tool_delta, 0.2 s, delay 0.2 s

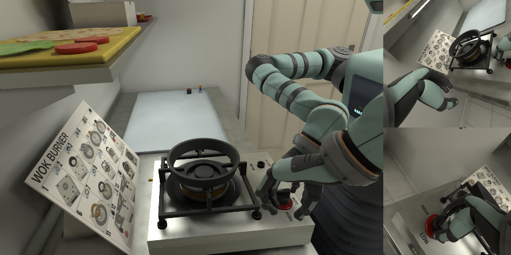R 207 421 442, 0 100 0, -96 0 -28, 45, tips 12 10 105, 20 68 106, 6 67 105. L 131 281 259, 0 100 0, 88 0 -48, 22, tips 13 -22 104, 20 -56 105, 5 -56 105. Base. Camera 537, -2 47 88, 100 4 0

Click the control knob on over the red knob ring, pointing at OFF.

R500500482500500500501t500500500i500501500m500500500 L500500500500500500499t500499499i500500500m500500500 B500500500
